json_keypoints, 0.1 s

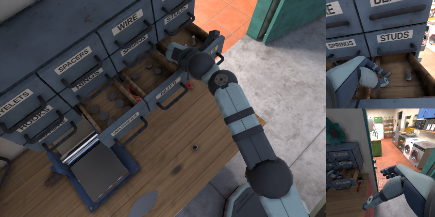R 478 -320 533, 29 70 -65, 88 -47 -11, 81, tips 13 -10 103, 18 89 104, 3 90 105, -11 90 102. L 742 -2 309, 29 -57 -77, -92 -39 -6, 4, tips 13 -25 105, 13 -48 106, 6 -37 56, -8 -35 50. Camera 390 329 891, 37 -22 -90, -67 -74 -9
{"right": {"points": [443.2, -403.9, 611.0, 433.6, -296.5, 538.1, 522.0, -343.3, 526.9], "thumb": [12.5, -10.3, 103.3], "index": [17.8, 89.0, 104.3], "middle": [3.3, 89.6, 105.3], "ring": [-10.6, 89.9, 102.2]}, "left": {"points": [706.9, 66.3, 401.2, 730.9, -7.1, 308.6, 753.2, 2.5, 310.0], "thumb": [13.4, -25.4, 104.7], "index": [13.4, -47.8, 105.7], "middle": [5.8, -36.8, 55.8], "ring": [-8.2, -34.7, 50.5]}}

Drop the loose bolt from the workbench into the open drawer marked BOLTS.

{"right": {"points": [443.0, -403.9, 611.0, 433.4, -296.6, 538.1, 521.8, -343.4, 527.0]}, "left": {"points": [706.9, 67.6, 402.8, 729.4, -6.4, 310.1, 754.7, 4.4, 311.7], "thumb": [13.4, -22.4, 104.6], "index": [13.4, -50.8, 105.7], "middle": [5.7, -36.8, 55.2], "ring": [-8.2, -34.9, 49.7]}}
